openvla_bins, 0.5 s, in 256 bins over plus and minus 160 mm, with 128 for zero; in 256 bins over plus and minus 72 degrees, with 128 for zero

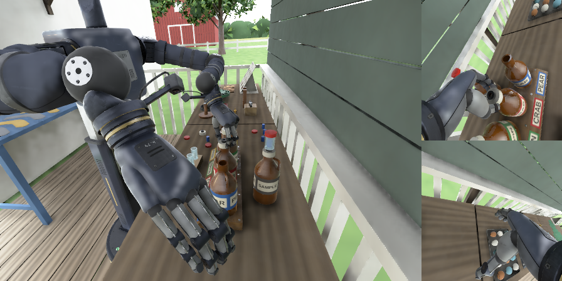R -37 116 283, 6 87 48, 76 27 -59, 96, tips 15 -26 115, 21 120 115, 4 120 116, -13 121 113, -28 116 93. L 49 5 709, 6 87 49, -63 -34 70, 34, tips 14 -23 124, 23 -71 125, 6 -71 126, -10 -43 56, -22 -42 51. Base. Camera 583, -6 -87 -48

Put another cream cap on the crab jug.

128 128 128 128 128 128 255 128 128 128 128 128 128 128 128 128 128 128 128 128 128 128 129 128 128 133 194 164 50 129 127 127 128 128 128 128 129 128 128 128 128 128 128 128 128 128 128
